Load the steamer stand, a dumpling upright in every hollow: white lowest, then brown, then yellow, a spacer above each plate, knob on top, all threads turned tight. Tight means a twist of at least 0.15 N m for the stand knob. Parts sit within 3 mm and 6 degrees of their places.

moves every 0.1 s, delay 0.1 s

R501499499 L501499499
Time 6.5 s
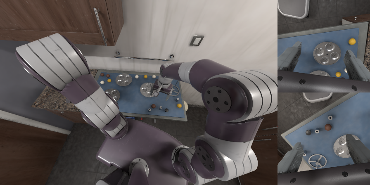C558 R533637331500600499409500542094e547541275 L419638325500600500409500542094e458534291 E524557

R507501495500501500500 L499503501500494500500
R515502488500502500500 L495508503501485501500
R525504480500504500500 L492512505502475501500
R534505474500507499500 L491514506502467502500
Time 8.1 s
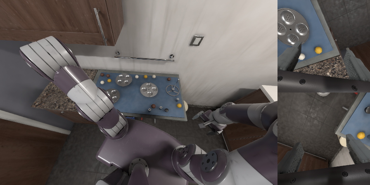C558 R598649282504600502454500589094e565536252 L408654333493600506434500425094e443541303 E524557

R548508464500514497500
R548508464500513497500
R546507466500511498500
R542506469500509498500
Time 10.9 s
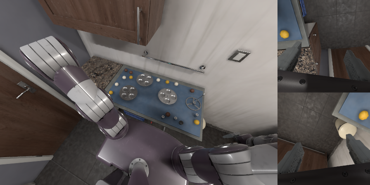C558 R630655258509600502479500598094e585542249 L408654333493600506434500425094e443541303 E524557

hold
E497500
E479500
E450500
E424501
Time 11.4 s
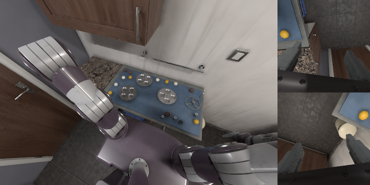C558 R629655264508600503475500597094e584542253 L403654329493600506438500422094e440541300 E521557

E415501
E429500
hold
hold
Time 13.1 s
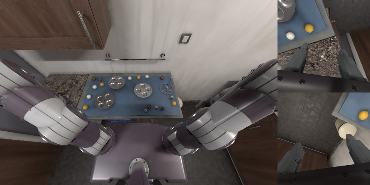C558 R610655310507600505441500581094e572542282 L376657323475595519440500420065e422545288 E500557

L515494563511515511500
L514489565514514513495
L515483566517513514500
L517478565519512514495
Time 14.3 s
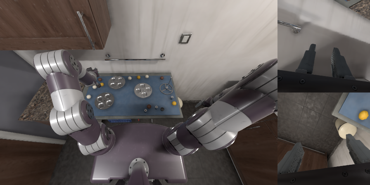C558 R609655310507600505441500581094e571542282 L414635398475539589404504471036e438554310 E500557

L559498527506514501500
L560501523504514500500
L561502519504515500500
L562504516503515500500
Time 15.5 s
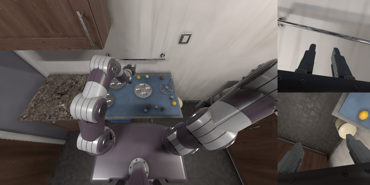C558 R609655309507600505441500581094e571542282 L493644413529529591404504529036e467569324 E500557

L562513490500513501500
L561513487500513500500
L561514485499513500500
L560515483499513501500
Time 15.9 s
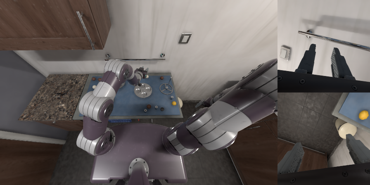C558 R609655309507600505441500581094e571542282 L520650409545530584411504546036e478575324 E500557

L559515481499513502500
L558515479499513501500
L557516477499513501500
L556517476500513502500
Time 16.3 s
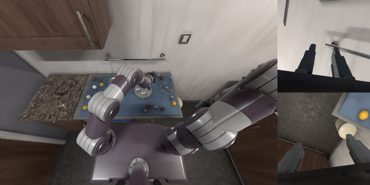C558 R609655309507600505441500581094e571542282 L546657401559532574421502562036e489583323 E500557

L552518478500512502500
L547518482500510502500
L537515486500508501500
L527512490500505501500
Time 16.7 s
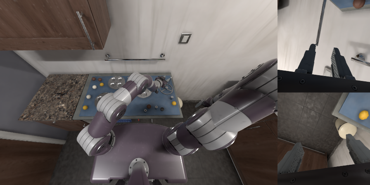C558 R609655310507600505441500581094e570542282 L566665394568534565431500573036e498593321 E500557

L514507494
L503502497500501500500
hold
hold
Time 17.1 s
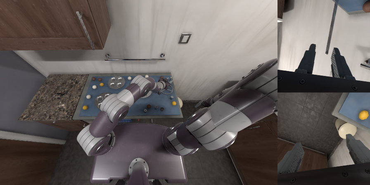C558 R609655310507600505441500581094e570542282 L570667392569535563433500574036e500595321 E500557

hold
hold
L499498498
hold
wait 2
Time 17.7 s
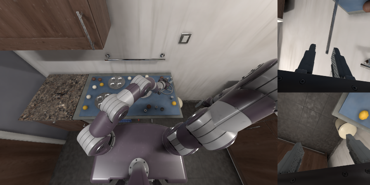C558 R609655310507600505441500581094e571542282 L570667392570535563433500574036e500595321 E500557

L501502504
L503505509
L506509513
L508511516500500499500
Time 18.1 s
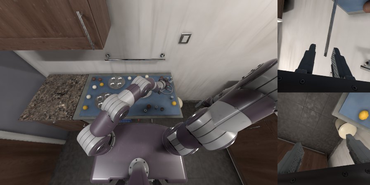C558 R609655310507600505441500581094e571542282 L572670396570535563433500574036e501600322 E500557

L509510515
L509508512
L507505508
L505503504
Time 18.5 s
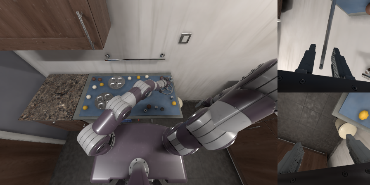C558 R609655309507600505441500581094e570542282 L577674402570534563433500574036e502610324 E500557

L502501502
L500500500
hold
hold
L499499499500501500464
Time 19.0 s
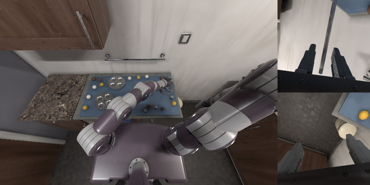C558 R609655309507600505441500581094e570542282 L578675403570534563433500574036e502613324 E500557

hold
hold
hold
hold
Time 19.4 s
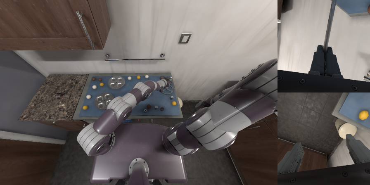C558 R609655309507600505441500581094e571542282 L578675403570534563433500575007e502613324 E500557

hold
L498487498
L494475496
L482468491
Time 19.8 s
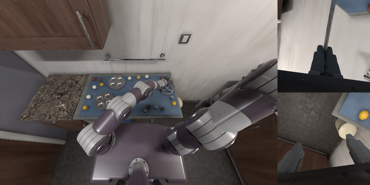C558 R609655309507600505441500581094e570542281 L576670402570535562433500575007e501607324 E500557

L469471484
L459479480
L455489478
L453496477
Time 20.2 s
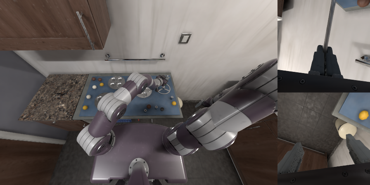C558 R609655309507600505442500581094e571542282 L560663394570535562433501575007e494589323 E500557

L453498477
Re501501501 L453498477501500500500e481481502
L453498476
L452498476
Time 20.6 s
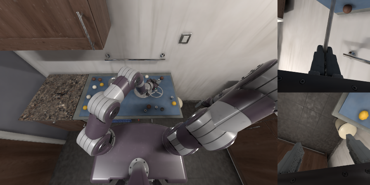C558 R609655309507600505441500581094e571542282 L540663383570535562433500575007e485580322 E500557

L452498476
L452498476
L453499476
L453499477
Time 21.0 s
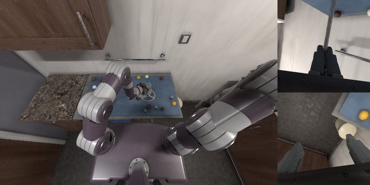C558 R609655309507600505441500581094e571542282 L517664372570535562433500575007e473576323 E500557

L452498476
L452498476
L452499476
L453501477501499499500
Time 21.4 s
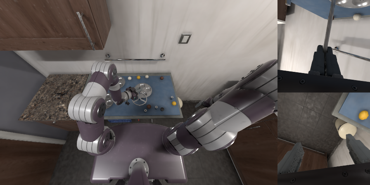C558 R609655310507600505441500581094e571542282 L496664361570535562433500575007e457575324 E500557

L454505477
L461512480
L470520484
L482522491
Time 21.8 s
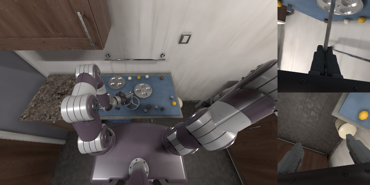C558 R609655310507600505441500581094e571542282 L482670354570534563433500574007e439582325 E500557

L493519496
L499511498
L500503498500500500529
hold
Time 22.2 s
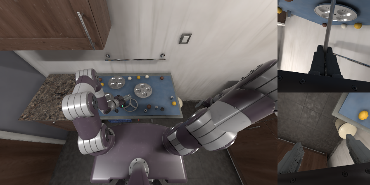C558 R609655310507600505441500581094e571542282 L480675353570533563433500574019e437588326 E500557

hold
hold
hold
hold
R492504506501499501495 L493493494
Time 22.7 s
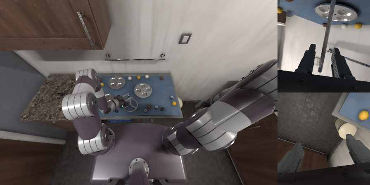C558 R609655310507600505441500581094e571542282 L480675353570533563433500574036e437588327 E500557

R482510514502499503483 L485487487
R473515522503498504500 L475482483500498500500
R467519528504497505481 L466480483500496500500
R462522532505496508500 L457482487500494500500
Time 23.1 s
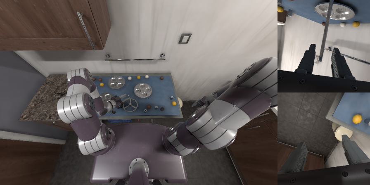C558 R601661317502600508440495580063e572545289 L472669348568534565431500573036e425581319 E500557

R459524535506495510478 L450484494500492499500
R457524538508494511500 L448485507500491499500
R457524538509494511478 L449486521500490500500
R458524538510494512500 L453486531500489500500
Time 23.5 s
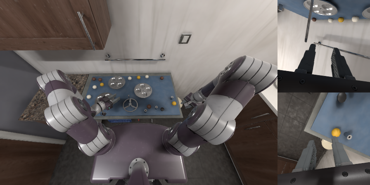C558 R583672333487598516436479574022e572554301 L450663348560534573423500564036e412574308 E500557

R458523538510494512500 L457486536500489500500
R458523537510494512500 L459486539500489500500
R458523537511494512500 L459486540500489500500
R457523537511495511500 L459486540501489500500
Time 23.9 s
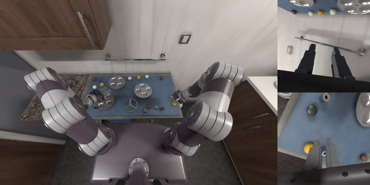C558 R564683350469591526435459564014e569569310 L431657364547534581414501550036e412569308 E500557

R458522536511495511500 L461486538501490500500
R459522536511495510500 L464487535500492500500
R460522536510496509500 L469488531500493500500
R462520534508497508500 L476490524500495500500
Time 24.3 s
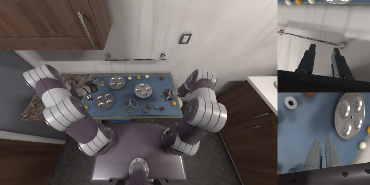C558 R546694366454581535437442552014e564586319 L415652381537534587408501539036e411569310 E500557

R467518529507498506500 L483492517501497501500
R474514522506498504500 L491495508501498501500
R482510516504499503500 L497497502
R491504509
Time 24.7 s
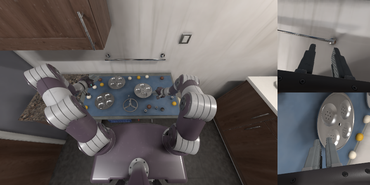C558 R532702378446574540441433544014e558597324 L408649387533534588406500535036e411569310 E500557

hold
hold
hold
hold
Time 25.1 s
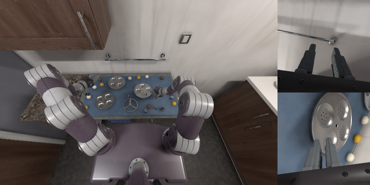C558 R531702379446573541441432544014e558598324 L408649387533534588406500535036e411569311 E500557

R500500499 L501499499
L502499499
hold
L502499498
hold
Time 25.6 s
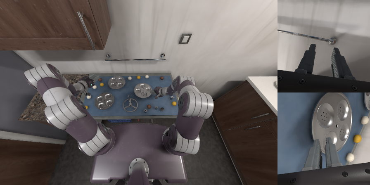C558 R531703379446573541441432544014e558598324 L408649387533534588406500535036e411569311 E500557

hold
hold
R501505498
R501512496
